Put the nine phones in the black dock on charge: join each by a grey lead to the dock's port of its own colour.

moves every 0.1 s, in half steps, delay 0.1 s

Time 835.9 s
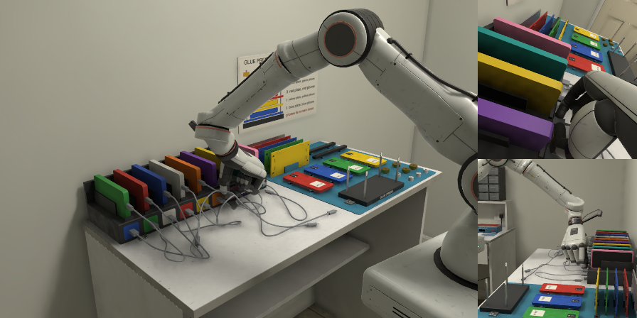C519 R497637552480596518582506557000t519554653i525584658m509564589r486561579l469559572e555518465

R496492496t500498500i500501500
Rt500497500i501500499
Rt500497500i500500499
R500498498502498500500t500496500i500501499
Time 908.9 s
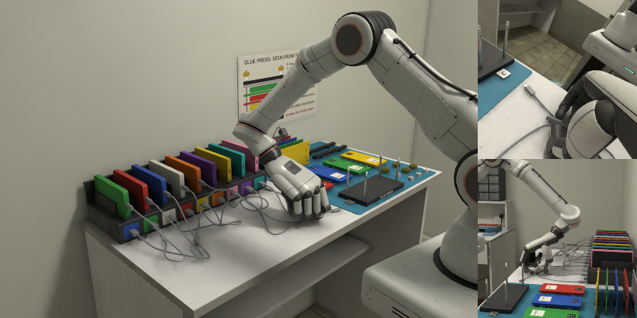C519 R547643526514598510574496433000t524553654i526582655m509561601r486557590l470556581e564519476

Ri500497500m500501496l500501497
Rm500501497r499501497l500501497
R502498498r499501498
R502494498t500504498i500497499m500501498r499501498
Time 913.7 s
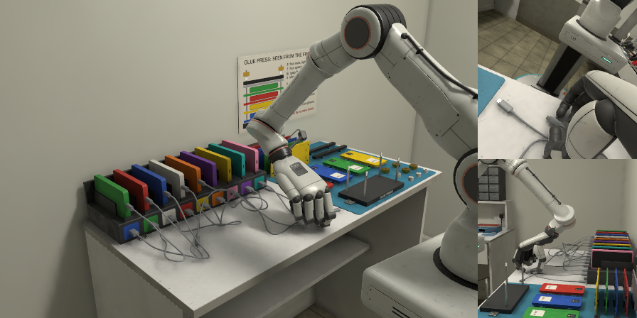C519 R550643516513599502554495416007t525546655i525588656m509561605r486557594l469556584e568516477

R500500500500506500500t500504500i501495500
Rt500503500i500494500
Rt500503500i500495500
Rt500499500i500499500
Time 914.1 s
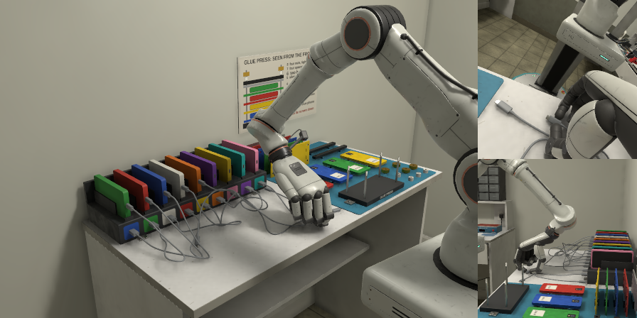C519 R550643517513599502551495414000t525551655i526582657m509562605r486557594l469556584e569517478

R502502498t500502499i501496498m500500499r500500499
Rt500504498i501495497m500500496r500500496l501501496
Rm500499495
Rm500500495r500500496l501501496
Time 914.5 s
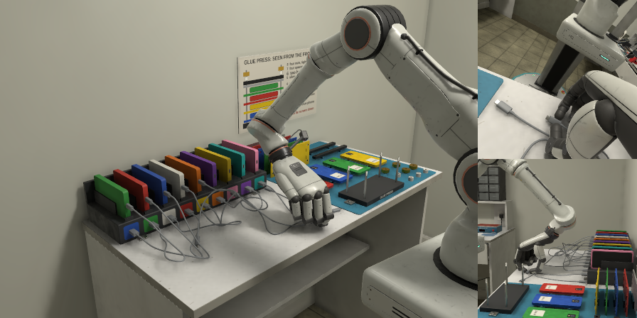C519 R550643516513599502551495414000t525551655i526580657m509562603r486557591l470556582e569517478

Rm500500495r500500496l501501497
Rm500500496r500501496l500501497
Rm500500496r500501496l500501497
R502494500500498500500
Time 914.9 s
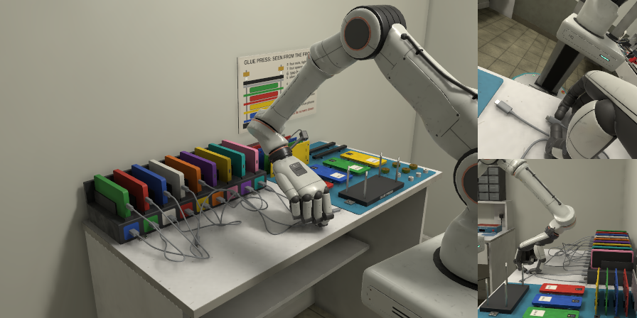C519 R550643516513599502551495414000t525551655i526580657m509561597r486557586l470558578e569517478

R502484502500494500500m500501497r500502498l501500498
R501480510502484500500r500502498
R501482518502474500500t500504498i500496499m500501498r500502498
R500488524502468498500m500501498r499501497l500501498
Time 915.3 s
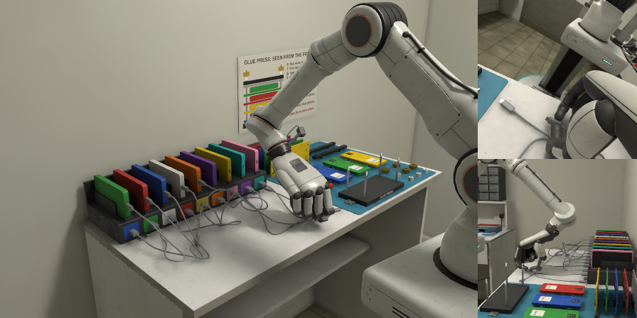C519 R550640518513599504558496419000t525552655i526579656m509562593r486559584l470558575e569515476

R502494528502468496500m500501497r499501497l500501498
R502498528504470496500r500501497l500501498
R500500526504472498500
R500500524504472498500
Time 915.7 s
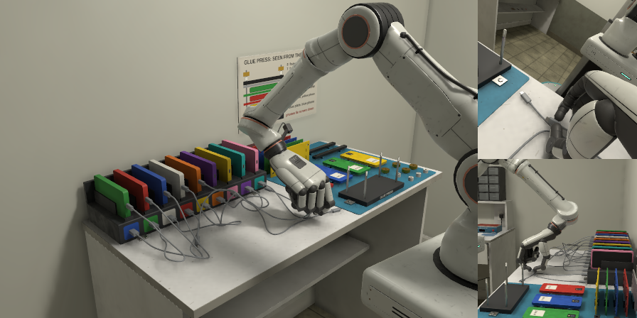C519 R550639525513599508576496435000t524551655i526578656m509563590r486560580l469559573e567515475

R500500526504472498500
R500502526504474498500
R500506524502476498500
R503506516502484498500
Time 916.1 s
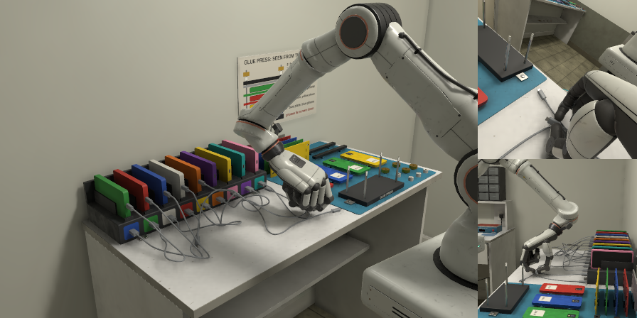C519 R549640531512598513587496451000t524551655i526578656m509563590r486560580l469559573e565515474

R502502506502494500500
hold
R502498498
hold
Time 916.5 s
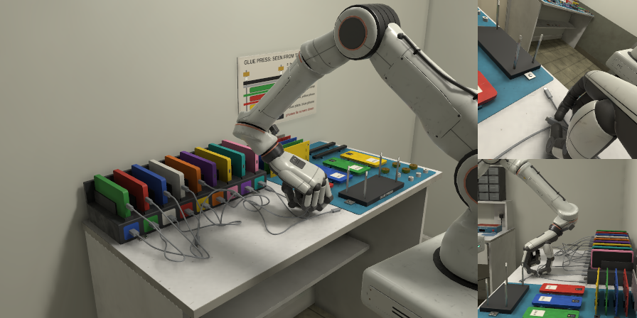C519 R549641532511598514590496456000t524551655i526578656m509563590r486560580l469559573e564516473

R502498496502500498500
R502496494506500496500
R503498492508500497500
R501500492508500497500
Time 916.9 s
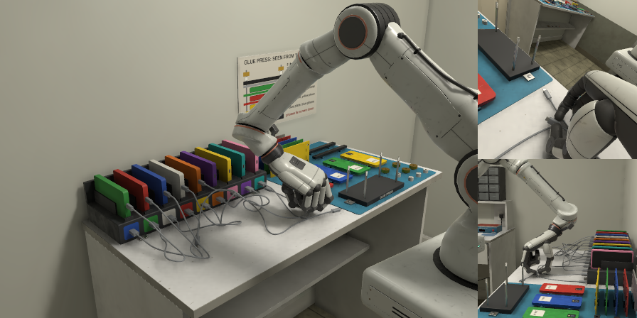C519 R549640532513598517590496456000t524551655i526578656m509563590r486560580l469559573e564515473

R500502496506498496500
R500502498504498496500
R502502498504500498500
hold
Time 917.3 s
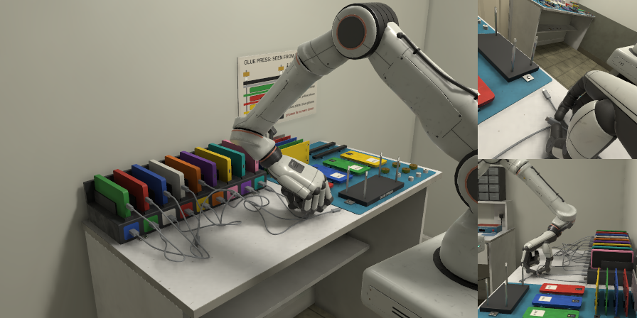C519 R549641531515597521590495456000t524551655i526578656m509563590r486560580l469559573e563515471

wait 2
Rm500501499r499501499l500500499
R502500500498498502500t500502499i500498499l500500499
R504500500496498502500t500499500i500501500m500499500r500499500l500500501
R504500500494498502500m500499501r501499501l500500501
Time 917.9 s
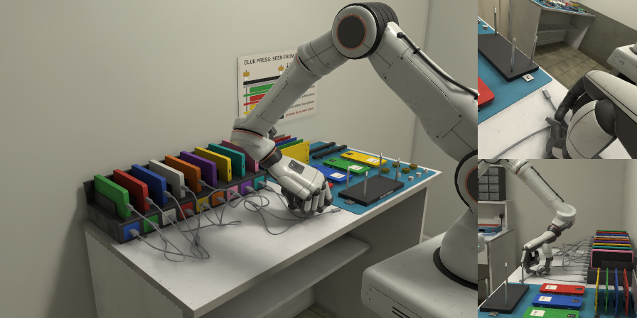C519 R549641531515597521590496456000t524551655i526578656m509564589r485561579l469559572e563515471

R502502500t500498500i500502500
R502504500498500502500t500497500i500503500l501500500
R502504500498500502500t500497500
R502504500
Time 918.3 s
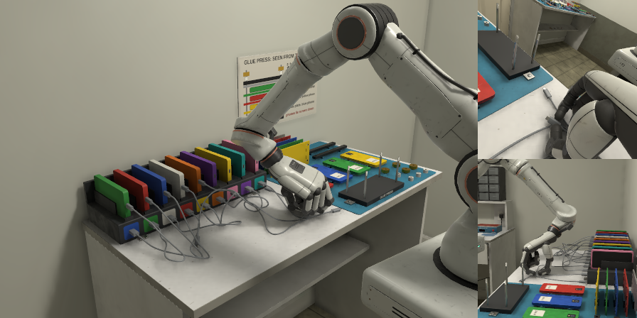C519 R549642531514597518590495457002t524549655i526581656m509563590r487560580l468559573e563516472

hold
R502502498
hold
hold
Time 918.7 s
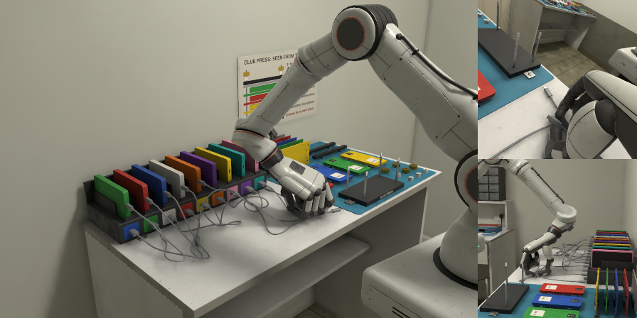C519 R550643531513598518590495457004t524547655i526582656m509563590r487560580l469559573e563516472

hold
Rt500499500
hold
R502498500500502500500
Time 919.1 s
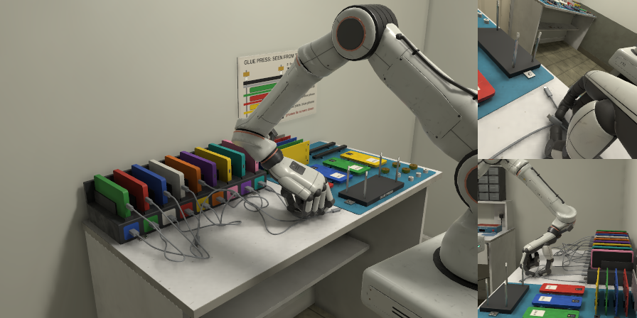C519 R550643531513598518590495457004t524547655i526582656m509563590r487560580l469559573e563516472

R502498498500504500500
R502498496500506500500i499502500m500500502r500500501l500499501
R502496494500510500500t500502500m500499507r499499503l501498505
R502496494500514500500m500499508l500499504
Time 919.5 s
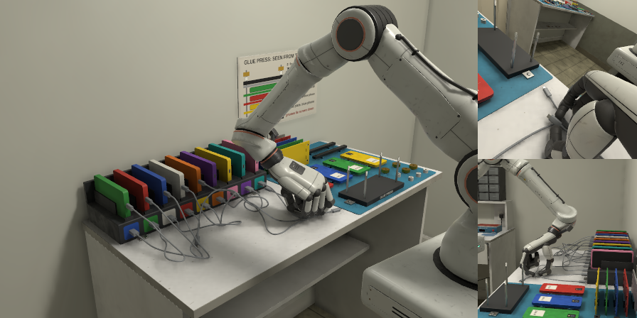C519 R550643531514597517589495455005t524546655i526583656m509563591r487560581l469559573e563516473

R502498496500514500500i500501500m500500505r500498508l500499505
R502500496500510500500m500500503r500499506l500500504
Rm500500503r500500505
Rr500500503l501500502
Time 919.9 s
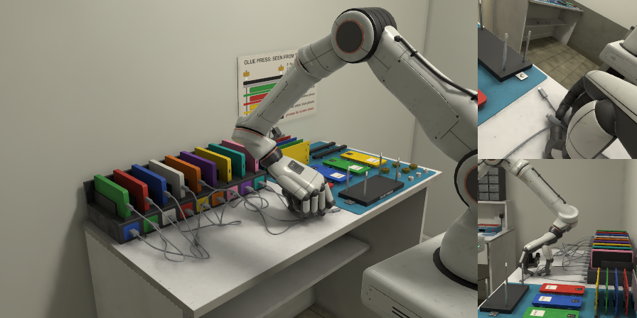C519 R550643530516597516585495447004t524548654i525585657m509562598r486558588l469557579e563518474

Rm499500503
Rm499500503r500500503l501499502
Rm500500503r500500502
Rm500500503l500499502
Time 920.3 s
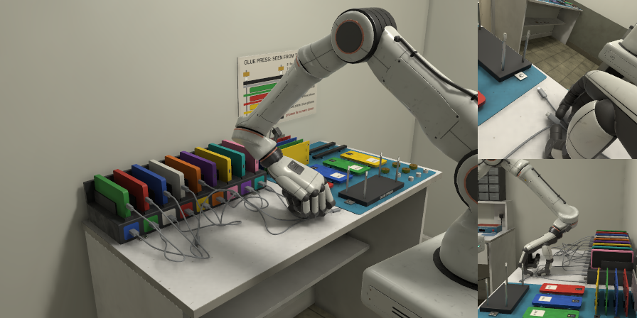C519 R550643530516597516584495446004t524548654i525585657m509562602r486558592l469557582e563518474

Rr500499501
Rm500500502l501499501
Rl501499501
hold
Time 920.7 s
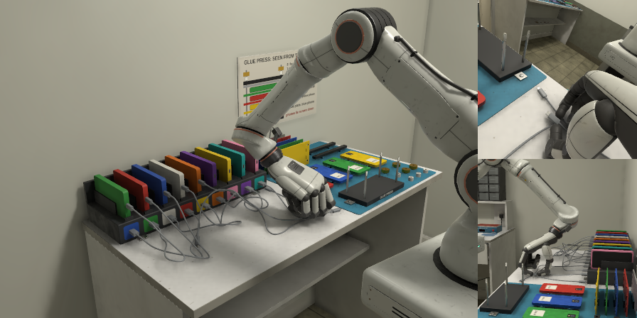C519 R550643530516597516584495447004t524548654i525585657m509562605r486557593l469556584e563518474

hold
R502500500500508500500
R502500500500518500500
R502498502500522500500
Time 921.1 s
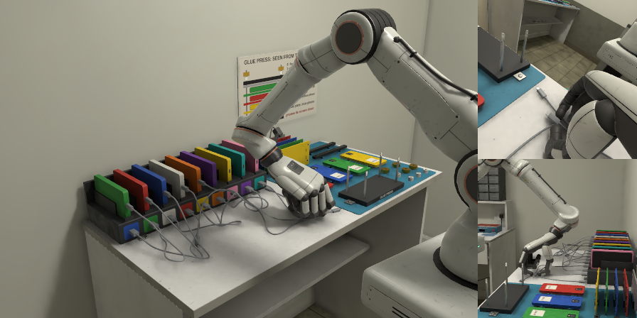C519 R550643530517597515582495443004t524548654i525585657m509561605r486557594l470555584e563518475

R502498502500524500500
R502500500500516502500
hold
hold
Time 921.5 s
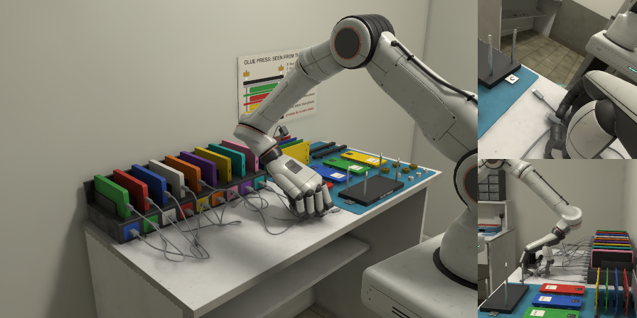C519 R550643530518598513573495432004t524548654i525585657m509562605r486557594l470555584e564521478

hold
R502498500504506494500
R502498500509512493500
R502500500506508494500
